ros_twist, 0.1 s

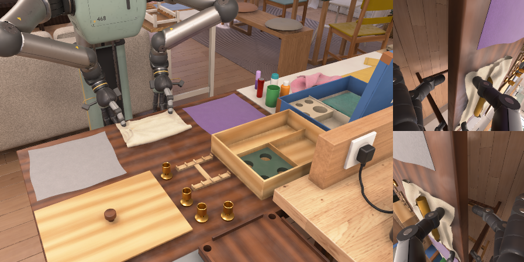R 410 -132 793, 64 15 -75, -77 5 -64, 48, tips 0 -34 145, 23 99 132, 0 32 147, -23 102 130. L 422 61 792, 62 -21 -75, 77 -4 64, 48, tips 0 34 145, 23 -100 131, 0 -32 146, -23 -103 129. Base. Camera 1503 -515 1505, -70 46 -55, 55 83 0

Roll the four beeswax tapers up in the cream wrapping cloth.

right_twist: {linear: {x: -0.012, y: -0.007, z: 0.001}, angular: {x: 0.00, y: 0.00, z: 0.00}}
right_gripper: {position: 0.044}
right_thumb: {thumb_x: 0.000, thumb_y: 0.032, thumb_z: -0.006}
right_index: {index_x: 0.000, index_y: -0.001, index_z: 0.011}
right_middle: {middle_x: 0.000, middle_y: -0.042, middle_z: -0.002}
right_ring: {ring_x: 0.000, ring_y: 0.000, ring_z: 0.000}
left_twist: {linear: {x: -0.008, y: -0.002, z: 0.006}, angular: {x: 0.00, y: 0.00, z: 0.00}}
left_gripper: {position: 0.043}
left_thumb: {thumb_x: 0.000, thumb_y: -0.020, thumb_z: 0.000}
left_index: {index_x: 0.000, index_y: 0.000, index_z: 0.000}
left_middle: {middle_x: 0.000, middle_y: 0.034, middle_z: 0.001}
left_ring: {ring_x: 0.000, ring_y: 0.000, ring_z: 0.000}
cmd_vel: {linear: {x: 0.000, y: 0.000}, angular: {z: 0.00}}
